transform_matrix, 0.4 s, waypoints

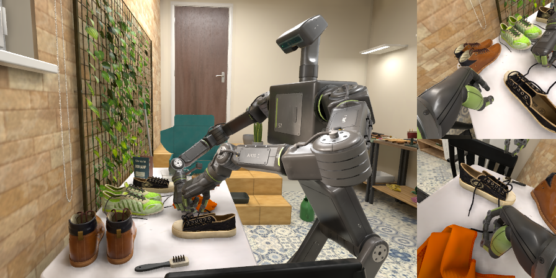R 398 -204 4, -33 10 -94, 28 96 1, 0, tips 18 36 106, 23 48 108, 7 45 63, -10 42 56, -22 42 51. L 451 59 139, -10 -23 -97, -92 39 0, 5, tips 15 -32 125, 16 -61 126, 6 -43 74, -10 -40 66, -21 -39 60. Base. Camera 643 811 467, -29 -95 -13, -96 29 2
right matrix: -0.904 0.276 -0.327 0.398 0.258 0.961 0.100 -0.204 0.342 0.006 -0.940 0.004; gripper: 0.000; thumb: 0.018 0.036 0.106; index: 0.023 0.048 0.108; middle: 0.007 0.045 0.063; ring: -0.010 0.042 0.056; little: -0.022 0.042 0.051
left matrix: -0.380 -0.919 -0.100 0.451 -0.890 0.393 -0.231 0.059 0.252 0.001 -0.968 0.139; gripper: 0.005; thumb: 0.015 -0.032 0.125; index: 0.016 -0.061 0.126; middle: 0.006 -0.043 0.074; ring: -0.010 -0.040 0.066; little: -0.021 -0.039 0.060
base: 0.000 0.000 0.000

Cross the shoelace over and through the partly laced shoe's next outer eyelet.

right matrix: -0.903 0.276 -0.328 0.398 0.258 0.961 0.099 -0.204 0.342 0.005 -0.940 0.012; thumb: 0.017 0.040 0.104; index: 0.020 0.045 0.104; middle: 0.007 0.044 0.066; ring: -0.010 0.042 0.058; little: -0.021 0.041 0.053
left matrix: -0.385 -0.918 -0.099 0.451 -0.888 0.398 -0.232 0.058 0.252 -0.001 -0.968 0.139; thumb: 0.015 -0.032 0.124; index: 0.016 -0.061 0.125; middle: 0.006 -0.044 0.073
